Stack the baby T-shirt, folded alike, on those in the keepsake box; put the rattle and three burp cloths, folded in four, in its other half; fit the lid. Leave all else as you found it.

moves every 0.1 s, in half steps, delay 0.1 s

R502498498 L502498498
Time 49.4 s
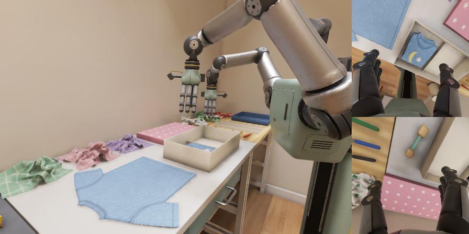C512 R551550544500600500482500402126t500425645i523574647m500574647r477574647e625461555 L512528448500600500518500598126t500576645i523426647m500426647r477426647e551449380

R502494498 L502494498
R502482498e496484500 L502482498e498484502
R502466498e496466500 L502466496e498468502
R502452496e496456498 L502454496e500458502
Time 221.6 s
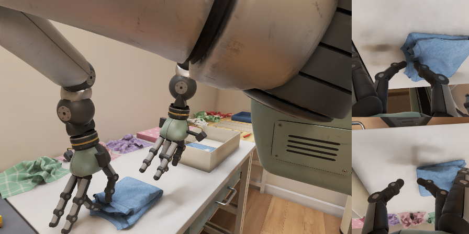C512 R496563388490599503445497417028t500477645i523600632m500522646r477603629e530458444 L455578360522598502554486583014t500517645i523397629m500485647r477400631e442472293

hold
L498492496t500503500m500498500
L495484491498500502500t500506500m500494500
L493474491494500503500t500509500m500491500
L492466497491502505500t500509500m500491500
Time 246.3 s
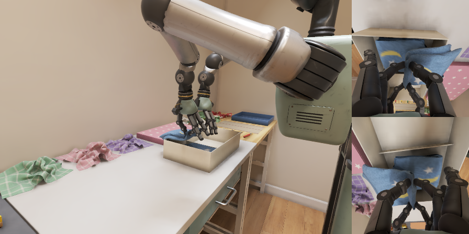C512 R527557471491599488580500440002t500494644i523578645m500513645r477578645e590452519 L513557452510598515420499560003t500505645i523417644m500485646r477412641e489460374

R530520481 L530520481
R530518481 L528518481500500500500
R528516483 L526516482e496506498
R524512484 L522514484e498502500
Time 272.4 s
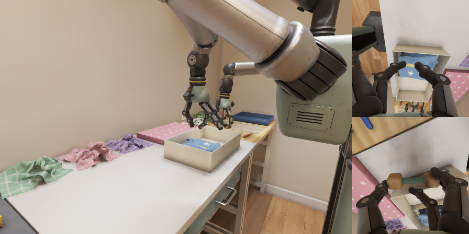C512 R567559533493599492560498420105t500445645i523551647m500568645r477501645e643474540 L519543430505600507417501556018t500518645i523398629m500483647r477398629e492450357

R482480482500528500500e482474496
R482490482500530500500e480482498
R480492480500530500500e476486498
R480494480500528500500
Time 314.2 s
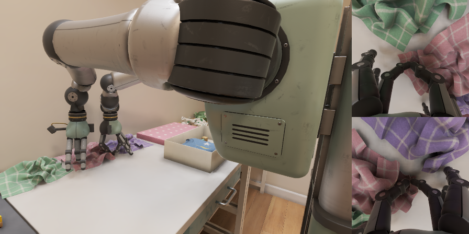C512 R431584455502600501598498519000t500490645i523577645m500507647r477584643e500483448 L410579423500600498472502596000t500508644i523422645m500496646r477422645e441485361

L502484498
L502488498
hold
Lt500489495i500503501m500518490r500503501
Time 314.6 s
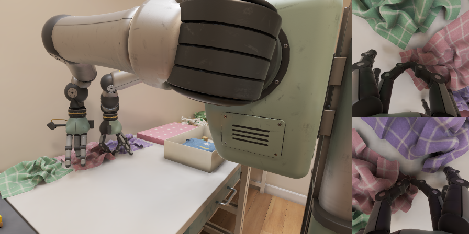C512 R431584455502600500598498519000t500490645i523577645m500507647r477584643e500483448 L410576423501600498472502596000t500508644i523422645m500496646r477422645e440483360

Lt500496498i500507503m500508496r500507503
Lt500500499i500501500m500503498r500501500
Li500495498m500503498r500495498
L502500498500502500500t500504500i500488495m500498499r500488494
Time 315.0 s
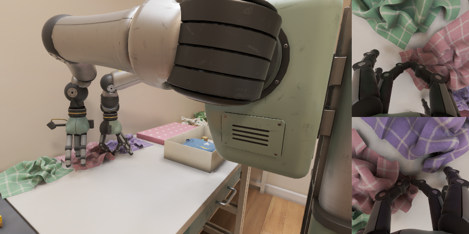C512 R431584455502600500598498519000t500490645i523577645m500507647r477584643e500483448 L410576423501600498472502596000t500509644i523425646m500495647r477426646e441483360

L502500498500504500500t500512501i500482490m500487501r500481490
L502498498500504500500t500517501i500482488m500481501r500477485
L504498498500506500500i500484489m500483501r500485489
L504500498500508500500m500490500r500491492
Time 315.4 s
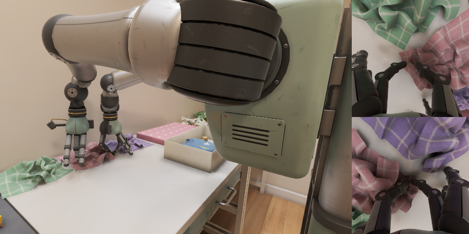C512 R431584455502600500598498519000t500490645i523577645m500507647r477584643e500483448 L410576423501600498475502597022t500521645i523406636m500482647r477403634e441483360

L502500498500508500500t500504500i500494495
L502498498500508500500t500501500i500498498m500499500r500497498
L504498500500508500500
L504500500498508500500i500497497
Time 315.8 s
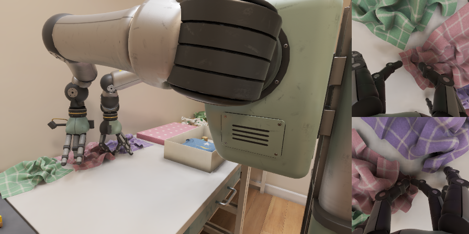C512 R431584455502600500598498519000t500490645i523577645m500507647r477584643e500483448 L410576423501600497481503598034t500526645i523400631m500475647r477397628e441482360

L502500498498508500500t500499500m500501500
L502500498500508500500
L502500498500508500500
L502500498500508500500
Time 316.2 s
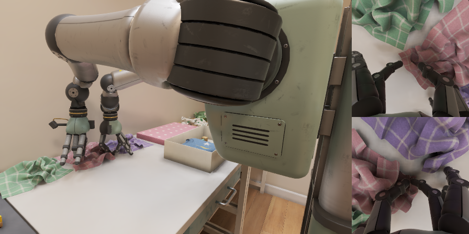C512 R431584455502600500598498519000t500490645i523577645m500507647r477584643e500483448 L411576423501600497487503599032t500526645i523400631m500476647r477397629e441482361

L504500498500508500500
L504502496500508500500e502512504
L502502498500508500500e501520506
L502502498500508500500e505514509
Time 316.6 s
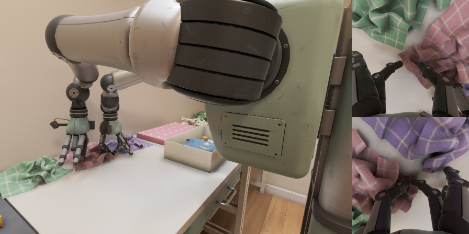C512 R431584455502600500598498519000t500490645i523577645m500507647r477584643e500483448 L411577423500600496494504600032t500525645i523400631m500476647r477397629e441483361

L502500498500508500500e503510506
L504500498500510500500e503512506
L502500498500508500500e503512506
L502502498498508500500e507512513
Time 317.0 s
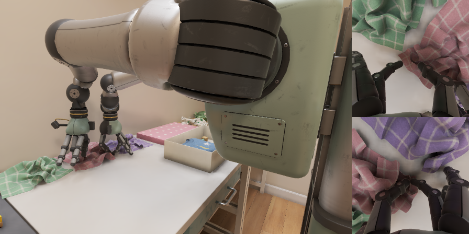C512 R431584455502600500598498519000t500490645i523577645m500507647r477584643e500483448 L411577423500600496500504600032t500525645i523400631m500476647r477397629e441485361

L502502498498508500500e507510513
L504502498500508500500e503512506
L502500498500508500500e501512506
L502502498500508500500e505514509
